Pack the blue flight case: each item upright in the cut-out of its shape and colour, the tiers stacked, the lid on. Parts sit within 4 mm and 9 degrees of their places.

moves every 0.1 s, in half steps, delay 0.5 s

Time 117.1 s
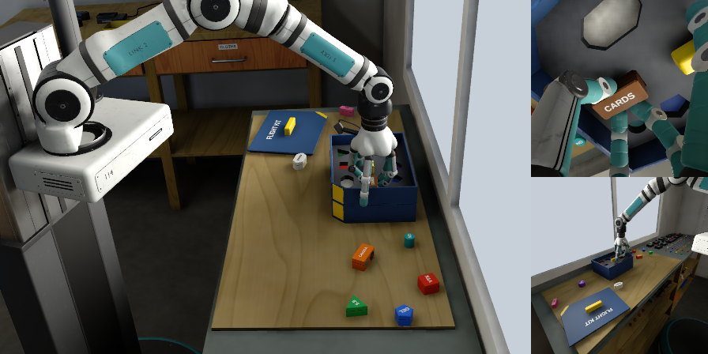C532 R549706572499600501600501494023t500482646i589471645m511517646r488516646l411471645e467585557

Rt500501500m500499500r500499500
Rt500499500m500501500r500501500
Rm501501500r499501500
Rt500500499m501501500r499501500
Rt500499499i502500499m501501500l498499499
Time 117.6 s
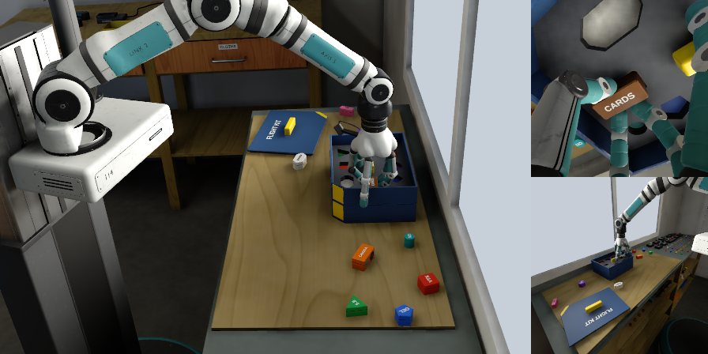C532 R549706572500600501600501494023t500481646i589471645m511516646r488516646l411471645e467585557

Rt500496499i503499499m503503500r497503500l497499499
Rr498502500
Rt500497500i506498497m502501500l493498497
Ri512496492l488496493
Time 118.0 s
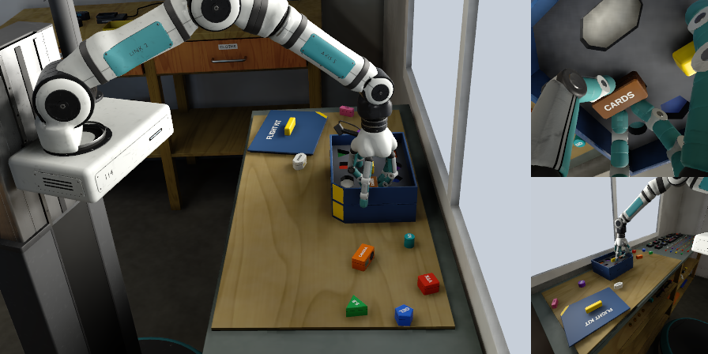C532 R549706572500600501600501494027t500479647i589471645m512518646r487518646l411471645e467585557

Ri514495491l485495490
Ri515495490l487496491
Ri510497492l490497492
Ri506498495l493498494
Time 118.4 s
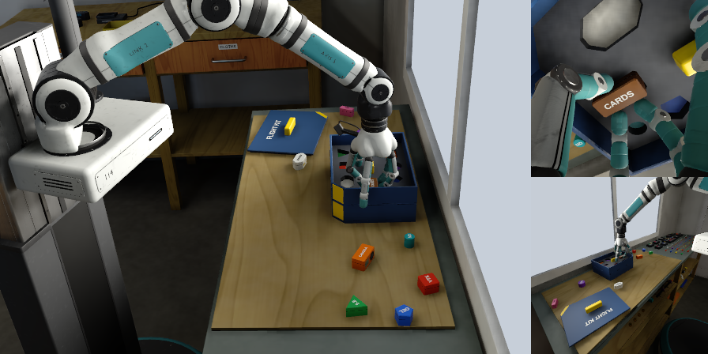C532 R549706572500600501600501494033t500476646i593470643m514520646r485520646l407470643e467585557

Ri503499497
R497488499t500497500m502502500r498503500
R497472499
R501452489500494500500i503499497
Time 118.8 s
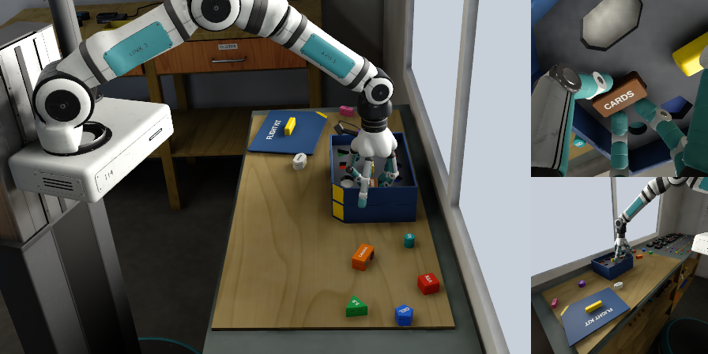C532 R549706572500600501600501494033t500475646i610464632m514520646r485520646l392465633e467585557

R508438472500488500500
R517440448500480500500
R528456425500470500500
R535476408500462500500
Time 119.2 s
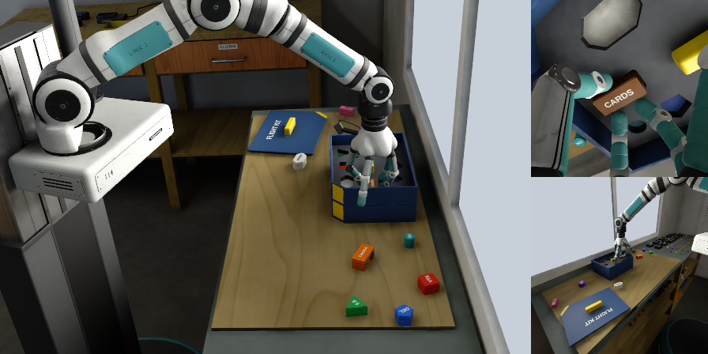C532 R549704572500600501600501494037t500473646i611464631m516521646r484521646l388464630e466584557

R537490403499460498500
R536504406499462498500
R534520411499464498500
R527536428499470498500
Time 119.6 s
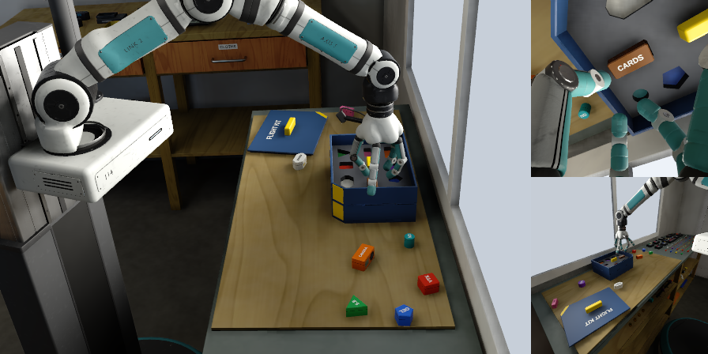C532 R554693562500600501600500509039t500472646i612464630m516522646r483523646l388464630e465580551

R517550454499480498500
R507554477497490499500
R501550489
R499544496
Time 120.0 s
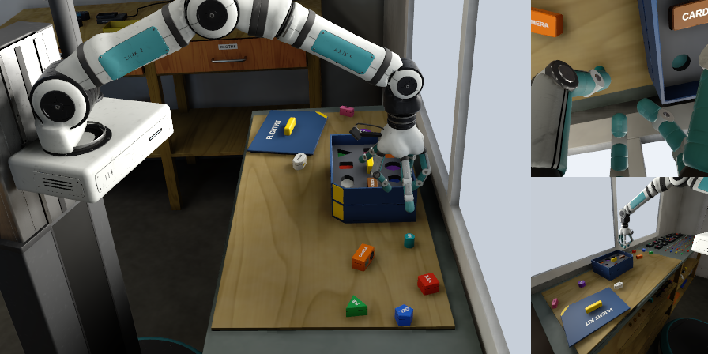C532 R562694542500600501593500537039t500472646i612464630m516522646r483523647l388464630e469588542

R497542499
R498538501
R498530501
R496520499
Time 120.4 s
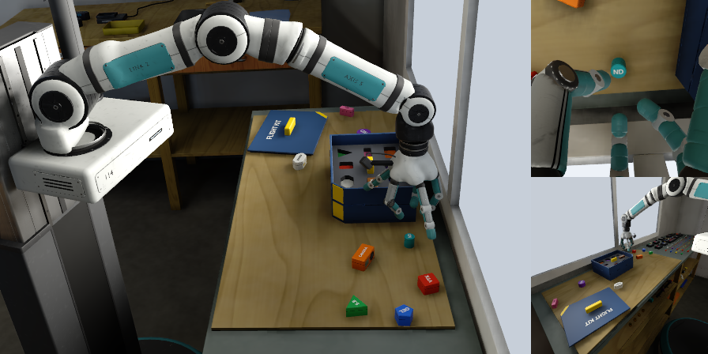C532 R565705535500600500589500546039t500472646i612464630m516522646r483523647l388464630e473598539

R497508499
R497500499
hold
hold
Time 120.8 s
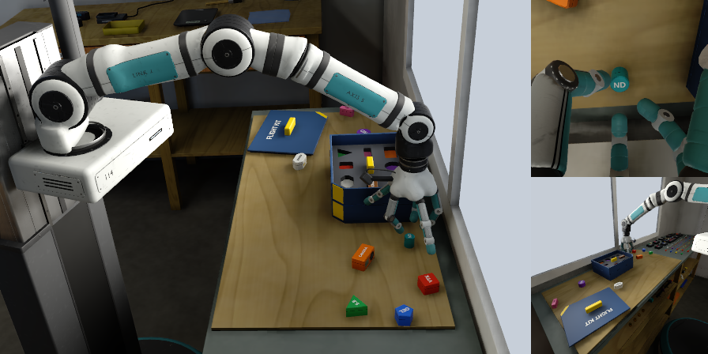C532 R565714535500600500589500546039t500472646i612464630m516522646r483523647l388464630e474603539

R496508499502498499500t500503500i501500499m498498500r502497500
R496518499t500504500m498497500r503496500
R497522499t500504500
R497518499t500504500m498497500r503496500
R496510499t500504500m498497500r503496500
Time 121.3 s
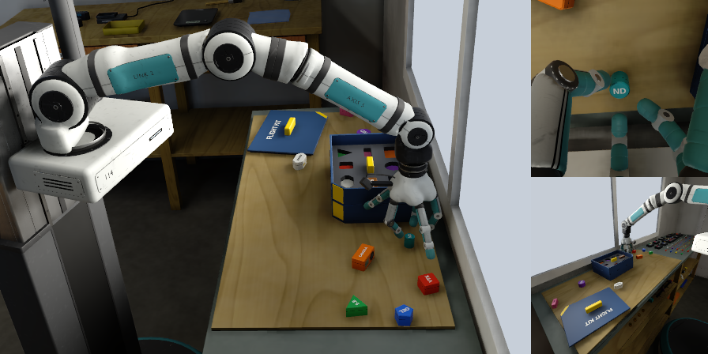C532 R565715535500600500589500546039t500472646i612464630m516522646r483523647l388464630e474604539

Rt500504500m497497500r503496500
R498496501500500500500t500504500m497497500r503496500
Rt500504500m497497500r503496500
R497498499t500504500m498497500r503496499
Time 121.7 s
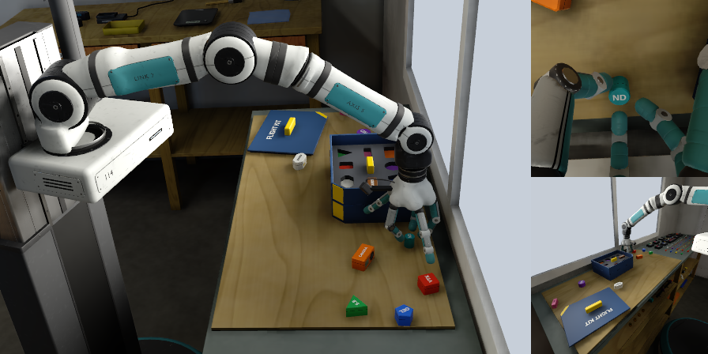C532 R565719535500600501588499547032t500476646i611464631m515520646r486519647l388464630e475607539

Rt500499500m498496500r501499499
Rt500501500m501500500r501499499
Rt500506497i501499499m497497498r504495497l501500501
Rt500512494i498500502m495494495r506491495l505501504
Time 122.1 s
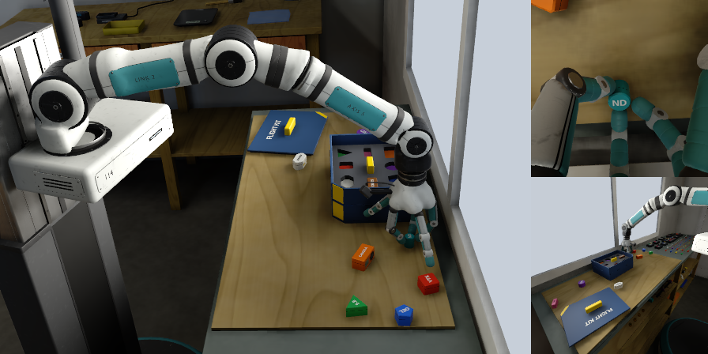C532 R565720535500600500588500547023t500481646i611464631m512516646r489515647l388464630e475608539

R497494499i495502504l506502505
R497480499i493503506m495493496l506502505
R497462499t500509495i494502505l506502505
R497444499i494502505l506502505
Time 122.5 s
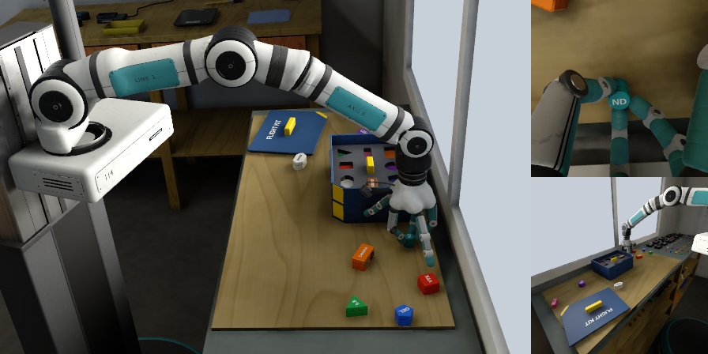C532 R565720535500600500588500547021t500481647i611464631m511515647r490514647l388464630e475608539

R496432499i494502504m495494496l506502504
R496426501i496501502l506502504
R496426508500504500500l507502504
R496426525500514500500i496501502l507502504
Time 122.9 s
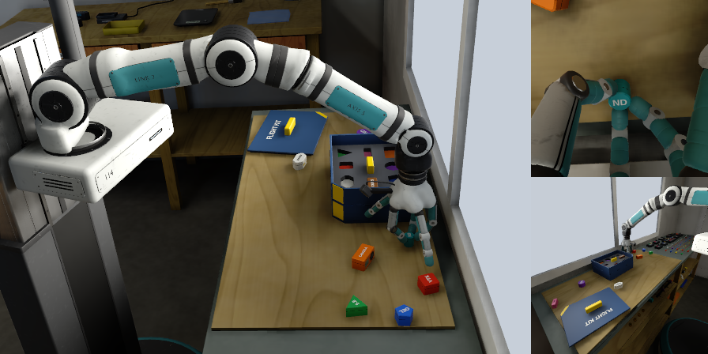C532 R565718535500600500588500547018t500483646i605466636m510514646r491514646l394466634e474605539

R496426546501524497500i493502504l507502504
R492442572503534497500l507502504
R492460591503542495500t500511494i494502503m495493495r505491495
R492480602501548496500t500512494m494492495r506490495
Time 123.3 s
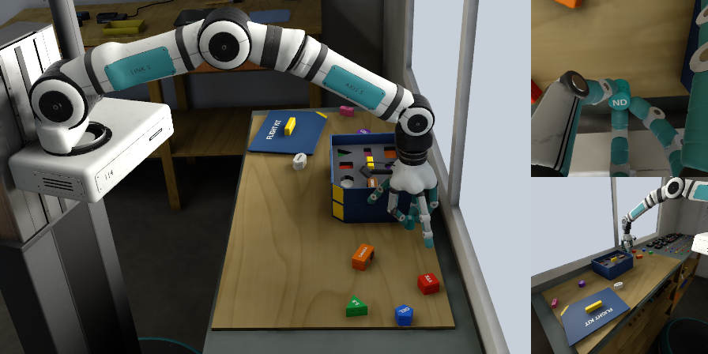C532 R565704535500600500589499546018t500483646i599468640m510514646r491513646l401468640e472595539

R491498600501548496500t500513492i497501501m493491494r507489493
R493528574503536495500t500513493
R496552544501522496500
R496554518501512497500r507489494
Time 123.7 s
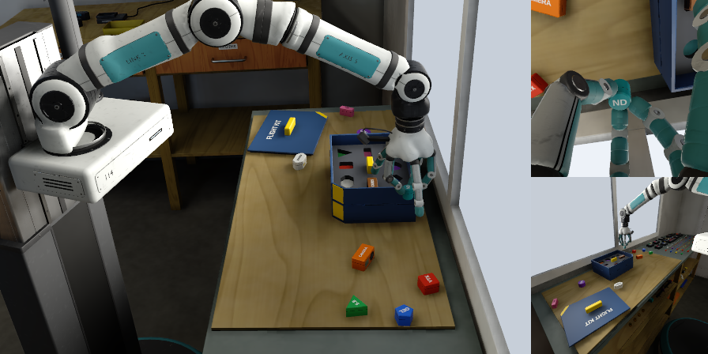C532 R564690548503600501596497527018t500483646i593470643m510514646r490513646l409470644e468586546

R496538508
R496518501
hold
hold
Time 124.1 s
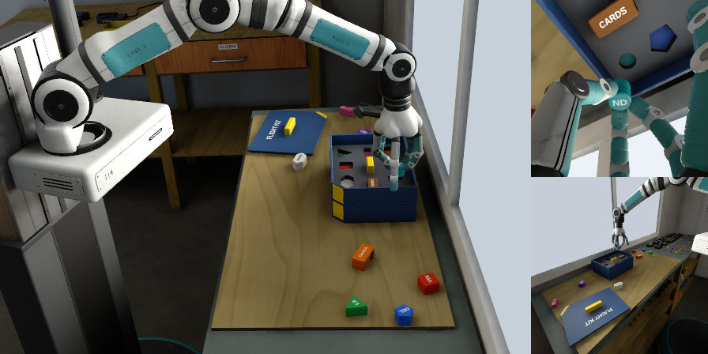C532 R563693566506600500600494497017t500483646i589471645m510514646r491513646l411471645e468587554

hold
R496502495499500496500
R496506493500502494500
R496506495
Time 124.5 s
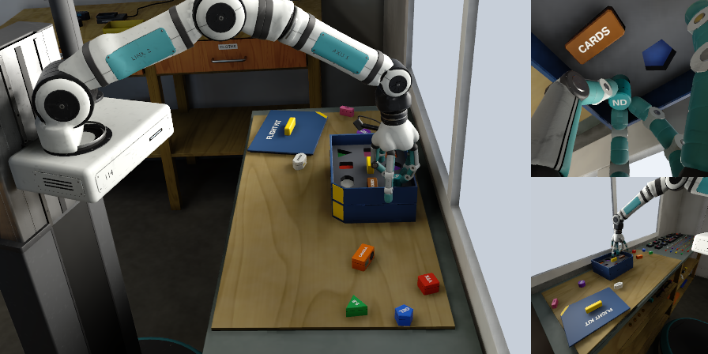C532 R563701568507600500600493494018t500483646i589471645m510514646r491513647l411471645e469590555

R499506496
R499508498
R498510501
R498510501
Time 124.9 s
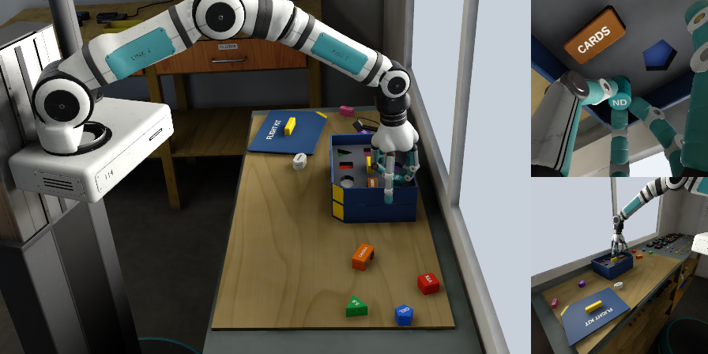C532 R563702568509600500599491493018t500483646i589471645m510514646r491513647l411471645e469589554

R497510499
R497506499
hold
hold
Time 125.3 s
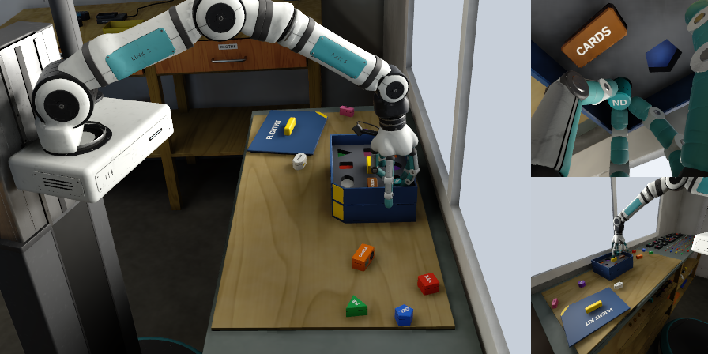C532 R563704567510600500599490493018t500483646i589471645m510514646r491513647l411471645e469590554

hold
Rt500507497m497495498r503494497
Rt500499500m500499500r500499500
Rm500501500r500501500
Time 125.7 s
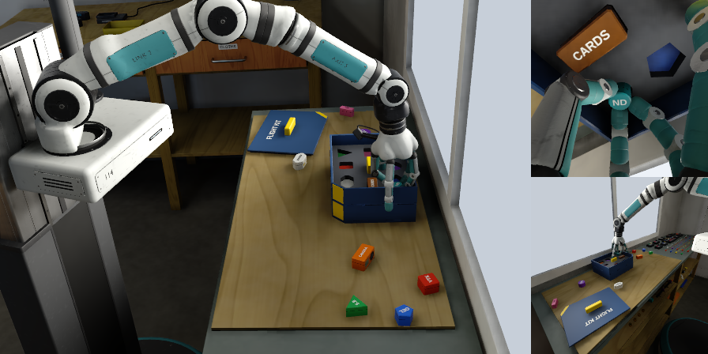C532 R563706568510600500599490493018t500483646i589471645m510514646r491513647l411471645e470591554

Rr499501500
Rt500500499m500501499
Rt500499499m501501499r499501499
Rt500497499m502503499r498503499
Rt500497500r498502500
Rt500499500m502503500r499502500
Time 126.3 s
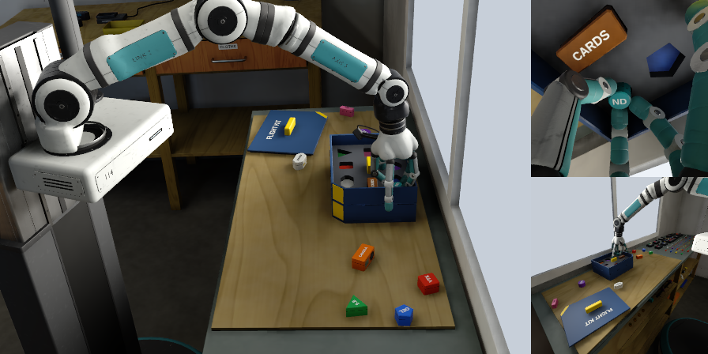C532 R563706568510600500599490493021t500481647i589471645m511515646r490514647l411471645e470591554

R497498499m502503501
hold
hold
R497478499t500499501m503504502r499501501
